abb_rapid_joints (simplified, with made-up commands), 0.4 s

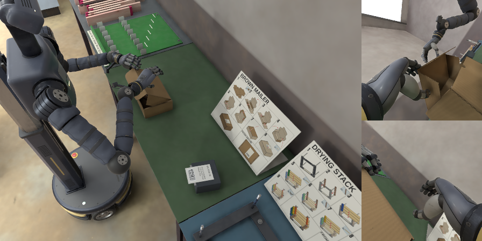R joints 39 46 -57 131 -2 -45 52, 521 -52 1016, 63 30 -71, 56 45 69, 57, tips 15 11 125, 21 83 125, 4 83 125, -12 83 122, -27 86 109. L joints -3 28 -6 104 133 -52 -116, 477 131 942, 61 -72 -33, 9 48 -87, 56, tips 15 -11 124, 21 -83 125, 4 -82 125, -12 -83 122, -27 -85 109. Torso joints 697. Base. Camera 261 -1010 1933, 24 57 -79, 92 -39 0
T_ROB_R: MoveAbsJ [38.7,45.9,-57.2,130.6,-2.3,-45.3,52.5], v10, fine, tool0;
T_ROB_R: g_MoveTo 56.9;
T_ROB_R: Set_thumb [14.8,11.0,124.6];
T_ROB_R: Set_index [21.4,83.2,125.4];
T_ROB_R: Set_middle [4.1,82.5,125.1];
T_ROB_R: Set_ring [-12.2,83.2,121.8];
T_ROB_R: Set_little [-27.5,85.6,108.7];
T_ROB_L: MoveAbsJ [-3.4,28.5,-5.7,103.7,132.7,-51.5,-116.1], v10, fine, tool0;
T_ROB_L: g_MoveTo 56.5;
T_ROB_L: Set_thumb [14.6,-11.2,124.1];
T_ROB_L: Set_index [20.9,-82.7,125.4];
T_ROB_L: Set_middle [3.8,-82.5,124.9];
T_ROB_L: Set_ring [-12.3,-82.7,121.8];
T_ROB_L: Set_little [-27.2,-84.7,108.9];
Set_torso [697.4];
Set_base [0.0,0.0,0.0];

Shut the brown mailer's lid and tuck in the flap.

T_ROB_R: MoveAbsJ [48.7,31.2,-59.7,130.3,9.2,-77.1,50.1], v150, fine, tool0;
T_ROB_R: g_MoveTo 57.3;
T_ROB_R: Set_thumb [15.4,11.4,124.6];
T_ROB_R: Set_index [21.5,83.3,125.4];
T_ROB_R: Set_middle [4.4,82.7,125.1];
T_ROB_R: Set_ring [-12.2,83.1,121.8];
T_ROB_R: Set_little [-27.6,85.6,108.7];
T_ROB_L: MoveAbsJ [-3.4,28.5,-5.7,103.7,132.7,-51.6,-116.2], v10, fine, tool0;
T_ROB_L: g_MoveTo 56.2;
T_ROB_L: Set_thumb [14.7,-11.4,124.1];
T_ROB_L: Set_index [21.0,-82.1,124.6];
T_ROB_L: Set_middle [3.8,-82.6,124.9];
T_ROB_L: Set_ring [-12.2,-82.7,121.8];
T_ROB_L: Set_little [-27.3,-84.9,108.9];
